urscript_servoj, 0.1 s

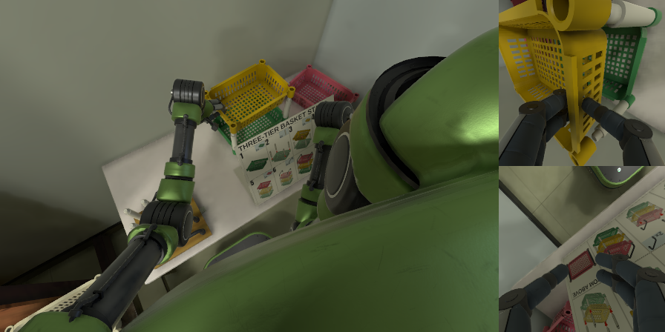R joints 44 -13 133 -43 -104 -115, 240 -481 210, 2 -6 -100, 57 82 -4, 33, tips 0 -25 145, 12 25 146, -12 25 146. L joints -37 32 76 -6 -96 -47, 595 -217 228, 25 -67 -70, 4 73 -68, 0, tips 0 8 144, 12 -6 146, -12 -7 146. Torso joints 642. Base. Camera 85 -34 905, 35 -22 -91, -52 -85 0
servoj([0.7669, -0.2211, 2.3237, -0.7455, -1.8193, -2.0113]) # right
rq_move(189) # right
set_thumb([0.000, -0.025, 0.145]) # right
set_index([0.012, 0.025, 0.146]) # right
set_middle([-0.012, 0.025, 0.146]) # right
servoj([-0.6411, 0.5534, 1.3292, -0.0994, -1.6784, -0.8132]) # left
rq_move(255) # left
set_thumb([0.000, 0.008, 0.144]) # left
set_index([0.012, -0.006, 0.146]) # left
set_middle([-0.012, -0.007, 0.146]) # left
set_torso([0.642])
set_base([0.000, 0.000, 0.0000])

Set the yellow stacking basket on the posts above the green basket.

set_middle([-0.012, 0.025, 0.147]) # right
servoj([-0.6398, 0.5471, 1.3252, -0.0952, -1.6623, -0.8109]) # left
set_thumb([0.000, -0.017, 0.129]) # left
set_index([0.012, 0.021, 0.129]) # left
set_middle([-0.012, 0.020, 0.129]) # left
